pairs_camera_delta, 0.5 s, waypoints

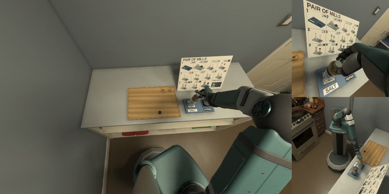R 388 -11 802, -20 28 94, 68 -65 33, 24, tips 15 26 125, 24 65 125, 7 65 125. Base. Head 62 62. Camera 885, 0 -47 -88

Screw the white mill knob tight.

position x=-4 y=-1 z=+0 rotation rx=-12.3 ry=+8.6 rz=-56.0 grip=+5 thumb thumb_x=+0 thumb_y=-1 thumb_z=+0 index index_x=+0 index_y=+3 index_z=+0 middle middle_x=+0 middle_y=+3 middle_z=+0 | base forward=+0 left=+0 turn_left=+0.0
